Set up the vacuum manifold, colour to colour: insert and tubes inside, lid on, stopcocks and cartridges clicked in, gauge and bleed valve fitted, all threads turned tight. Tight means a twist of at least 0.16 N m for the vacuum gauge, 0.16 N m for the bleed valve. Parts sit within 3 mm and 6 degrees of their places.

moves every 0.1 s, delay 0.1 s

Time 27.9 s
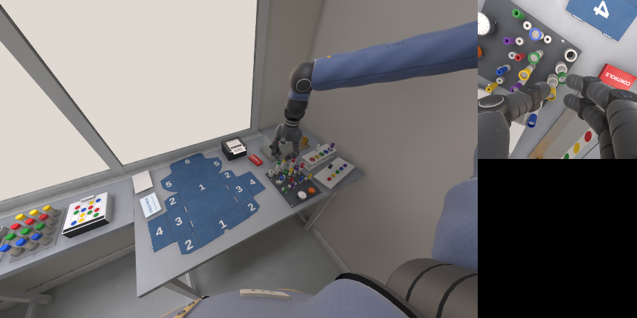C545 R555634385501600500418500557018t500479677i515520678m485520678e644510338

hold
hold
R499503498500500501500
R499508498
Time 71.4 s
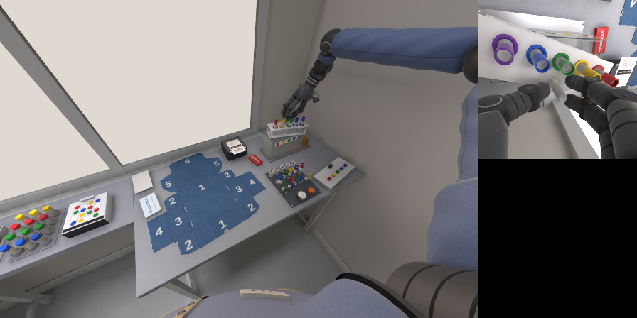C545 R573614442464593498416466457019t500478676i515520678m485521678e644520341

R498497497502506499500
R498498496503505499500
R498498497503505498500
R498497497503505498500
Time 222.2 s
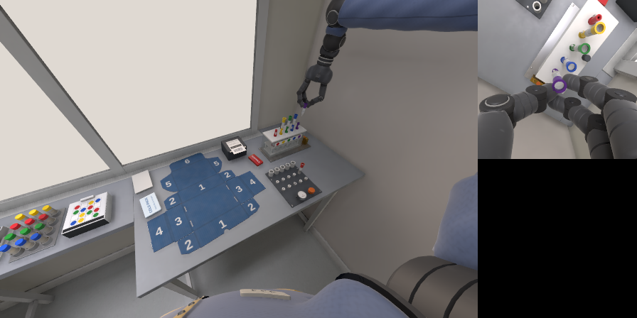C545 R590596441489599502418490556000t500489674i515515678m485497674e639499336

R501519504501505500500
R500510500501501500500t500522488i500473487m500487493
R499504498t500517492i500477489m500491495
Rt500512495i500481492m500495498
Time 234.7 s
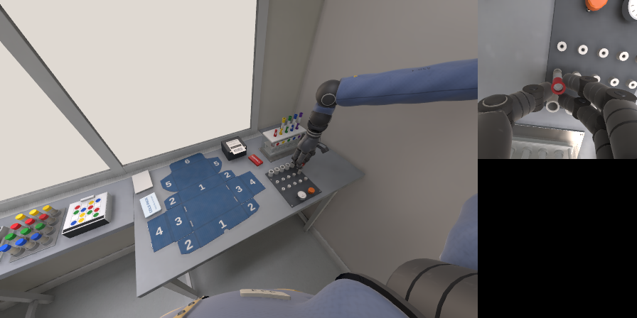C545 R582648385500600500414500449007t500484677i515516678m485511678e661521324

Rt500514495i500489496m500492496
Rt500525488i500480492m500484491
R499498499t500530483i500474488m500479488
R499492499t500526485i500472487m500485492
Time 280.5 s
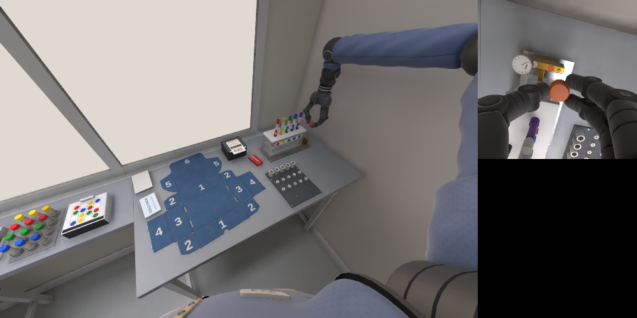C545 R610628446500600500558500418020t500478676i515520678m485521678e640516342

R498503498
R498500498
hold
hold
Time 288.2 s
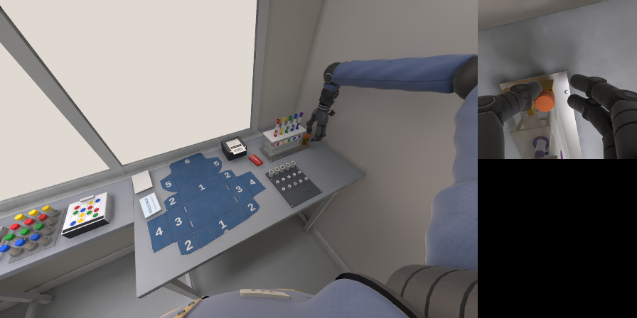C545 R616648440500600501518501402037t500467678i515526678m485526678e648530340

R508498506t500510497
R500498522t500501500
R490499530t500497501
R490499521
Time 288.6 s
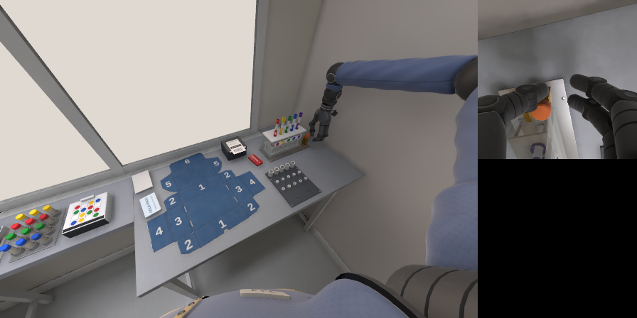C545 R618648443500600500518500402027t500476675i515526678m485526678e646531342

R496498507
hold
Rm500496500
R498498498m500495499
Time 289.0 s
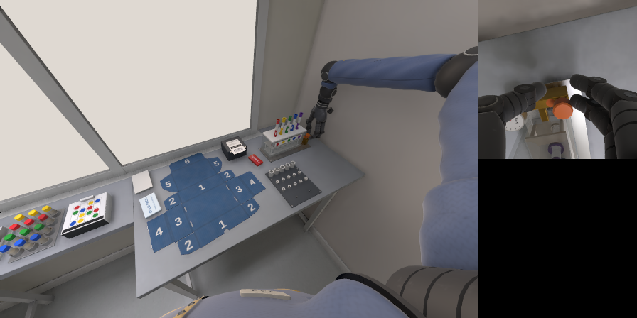C545 R617648449500600500518500402032t500473676i515526678m485529678e641531346

R490499497
R482499495m500495499
R477498495
R479497495m500492498
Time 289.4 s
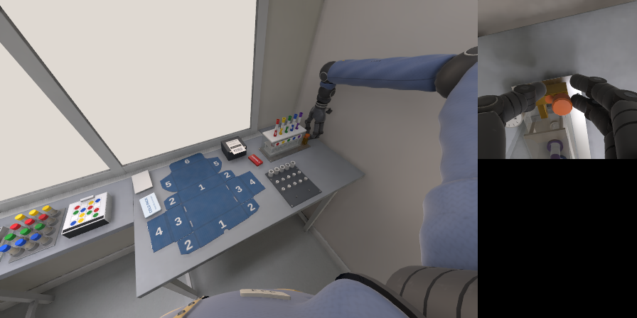C545 R613649448500600500518500402032t500473676i515526678m485530679e640531346

R489498489m500492498e502499498
R499498482m500496499
R509498486m500501501
R514498494m500503501
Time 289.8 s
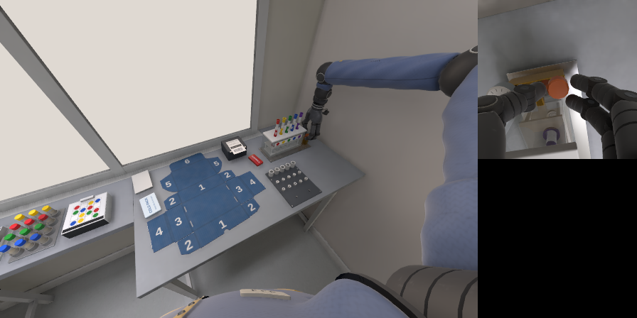C545 R609649444500600500518500402030t500472677i515526678m485523677e643530344

R516499495
R515499491t500506499m500502500
R511499486t500508499
R507499484t500509498
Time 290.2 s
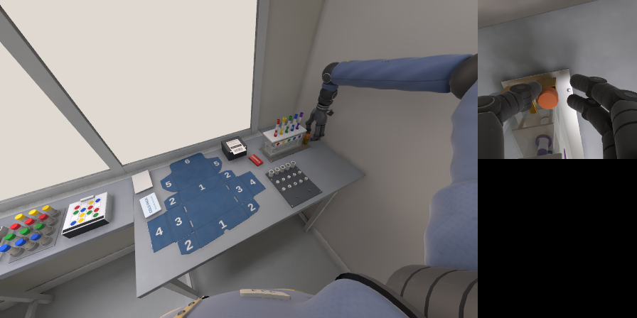C545 R615648442500600500518500402036t500467678i515526678m485525678e646530341

R508499493t500510498
R508499506t500510498
R500498522t500503499
R489499529t500498500
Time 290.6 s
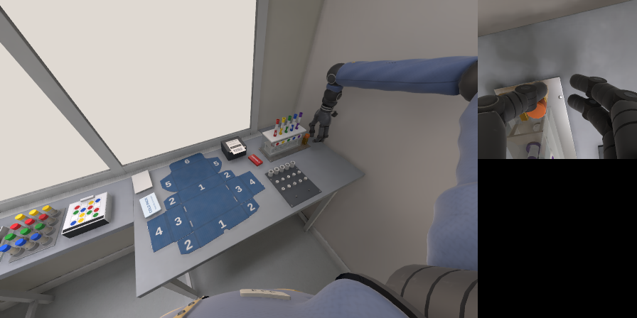C545 R618649440500600500518500402028t500476676i515526678m485526678e648531340

R481499519t500496501
R479498503
R479497495e494499504
R481498493t500499500m500494499
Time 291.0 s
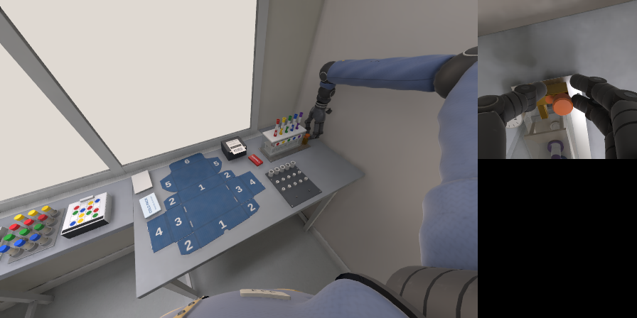C545 R613649448500600499518499402033t500474677i515526678m485531679e641531346

R489498488m500493499
R499499483m500497500
R509498487m500499500
R514498494m500501500
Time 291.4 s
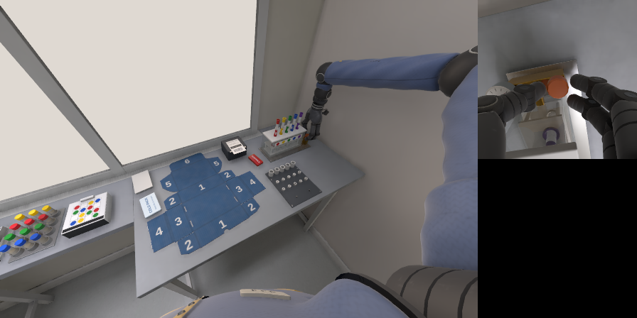C545 R609649444500600500518500402031t500472677i515526678m485525678e643530344

R516499495
R515499491t500506499
R512499485
R508498484t500509498
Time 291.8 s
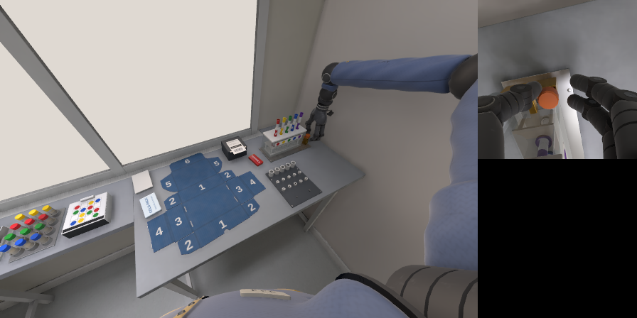C545 R615649442500600500518500402037t500467678i515526678m485525678e646530341

R508498492t500511498
R508498506t500510497
R500498522t500504499
R489499529t500498500
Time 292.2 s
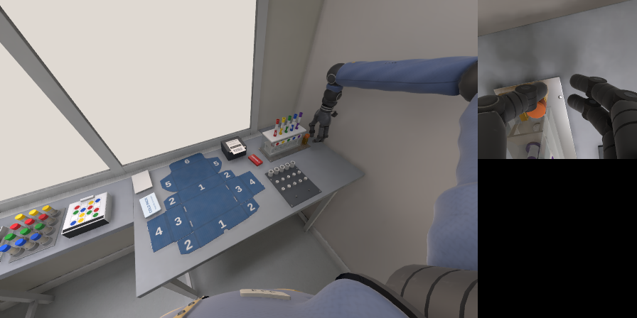C545 R618649440500600500518500402027t500476676i515526678m485526678e648531340

R481499519t500496501
R479499503t500496501e488500509
R479497495
R481497495m500494499
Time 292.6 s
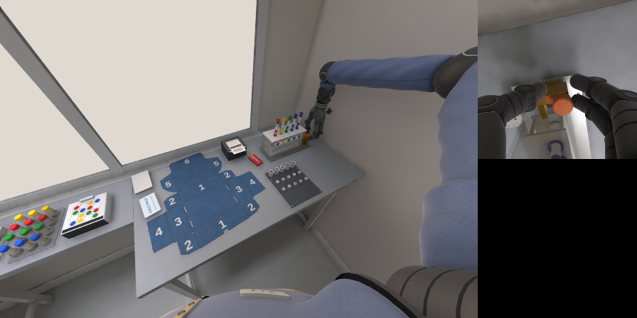C545 R613649448500600499518499402032t500474676i515526678m485531679e641531346

R491498495m500494499
R501499494m500497499
R504499495m500499500
Rm500501500
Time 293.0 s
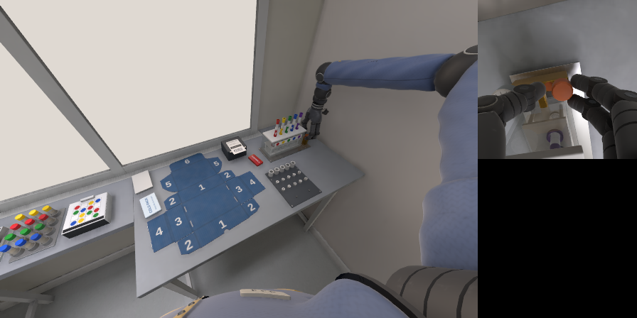C545 R609649446500600500518500402031t500473676i515527678m485525678e641531346

hold
hold
R497498492
R497498486
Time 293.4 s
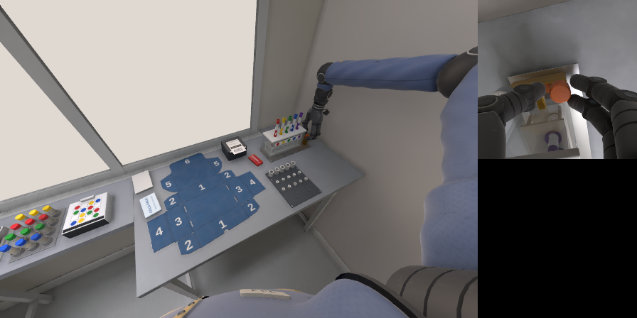C545 R610649446500600500518500402031t500473676i515526678m485526678e641531346

R504498489
R511498495
R515499495t500505499
R516499491t500507498
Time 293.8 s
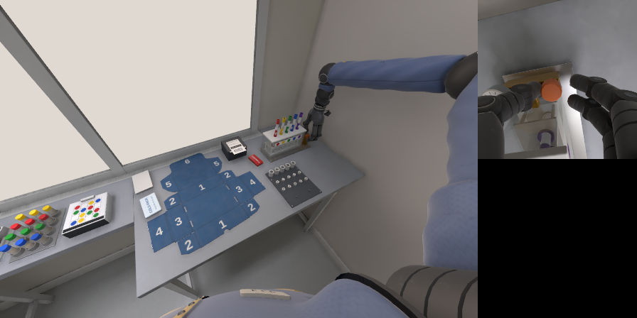C545 R611649443500600500518500402036t500467678i515526678m485526678e645531343

R512499485t500508498
R508499484t500510498
R509498492t500512498
R509498505t500513497
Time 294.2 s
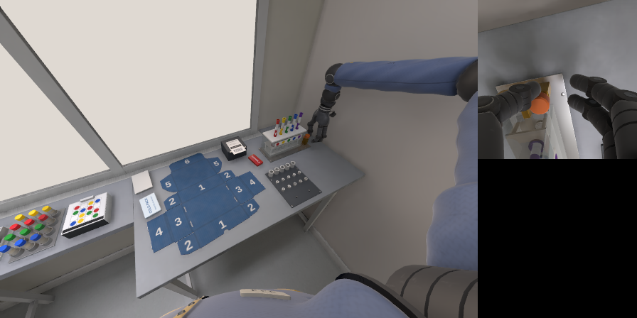C545 R616649439500600501517501401038t500466678i515526678m485526678e649531338

R500498521t500505499
R489499530t500498500e467502527
R481499520t500495501
R479498503
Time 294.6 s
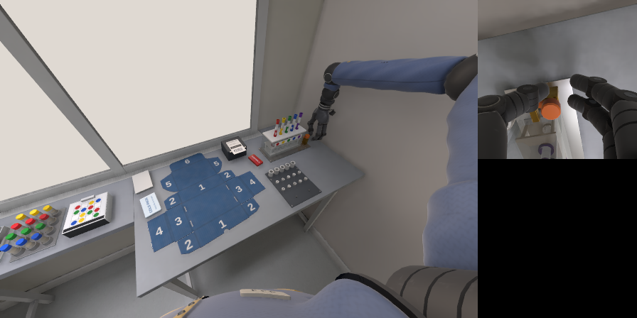C545 R617649447499600500518500402027t500477676i515526678m485526678e642531345

R479497494
R481497493m500494499
R489498488m500494499
R499499483m500498500
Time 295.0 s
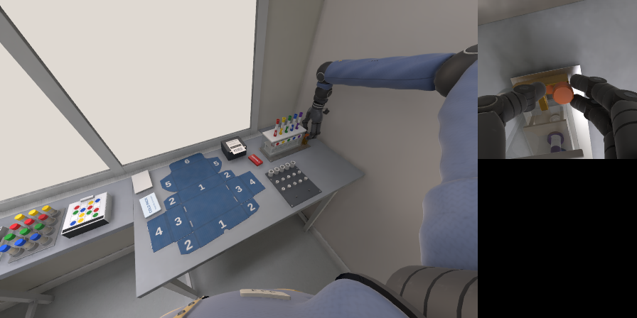C545 R609649447500600500518500402031t500473676i515526678m485527678e640530347

R509498487
R514498494m500501500
R516499495
R516499491t500506499
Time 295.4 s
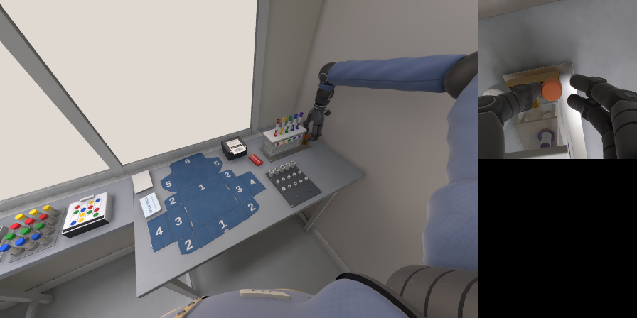C545 R611649443500600500518500402035t500468677i515526678m485525678e645530343

R512499485t500508499
R509498483t500509498
R510498492t500512497
R509498505t500514497
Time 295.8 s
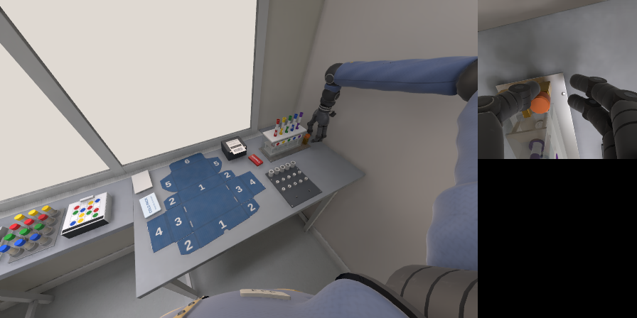C545 R616649439500600501517501402039t500465678i515526678m485526678e649531338

R500498521e477501520
R489499529t500498500
R481498520t500495501
R479499503
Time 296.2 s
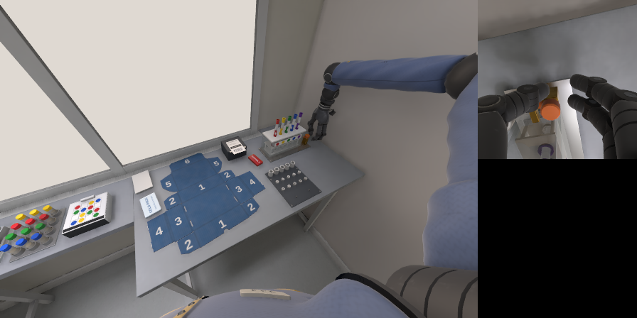C545 R617649447499600500518500402026t500477676i515526678m485526678e642531345

R479497495
R481497494501498500500m500494499
R490498495501487500500m500494499
R500499494500474500500
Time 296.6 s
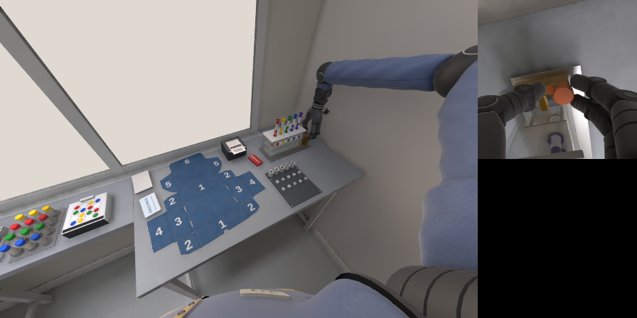C545 R609649447500600500519500402032t500473676i515526678m485528678e640531347

R503499495500468500500m500499500
R501499496500469500500m500501500
R499498497500480500500e495497503
hold
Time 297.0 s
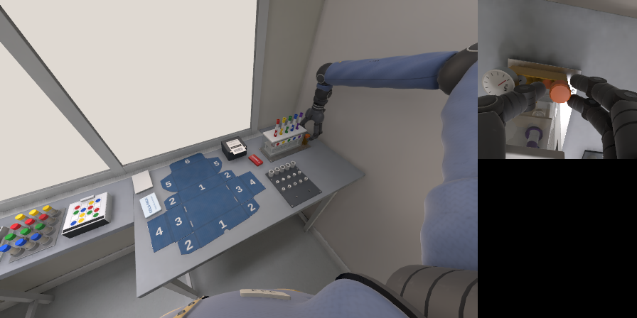C545 R610650446500600500557500418030t500473676i515526678m485525678e640528346

hold
R499498499
hold
hold
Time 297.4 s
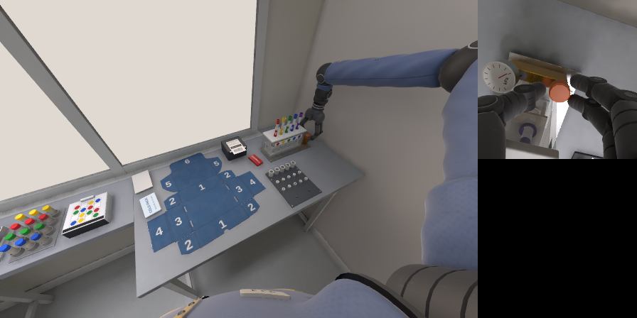C545 R610649446500600500562500422031t500473676i515526678m485526678e640527346

Rt500505500i500495500m500495500
hold
Rt500505500i500495500m500495500
Rt500505500i500495500m500495500
Rt500502500i500498500m500499500
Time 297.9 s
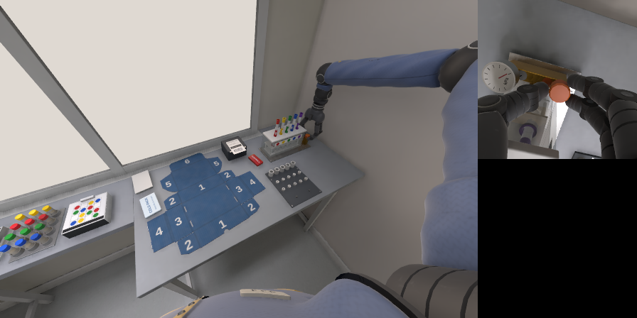C545 R610649446500600500562500421022t500478677i515522678m485522678e640527346

Rt500511496i500491497m500491497
Rt500523489i500482492m500482492
Rt500532483i500474488m500475488
R499498499500504500500t500530484m500476489
R500497499501512500500t500530484m500476490
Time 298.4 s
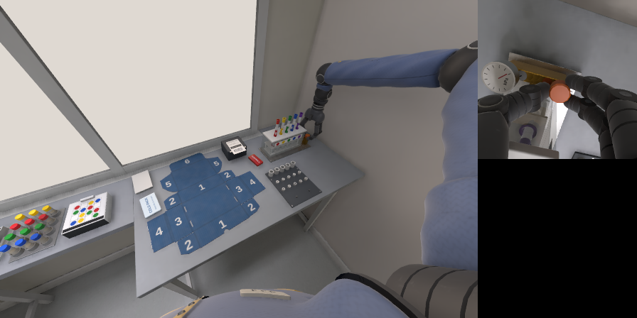C545 R610649446500600500562500421016t500481676i515520677m485519677e640527346

R500497499501519500500
R500497499500521500500
R500497499500521500500
R500497499500521500500
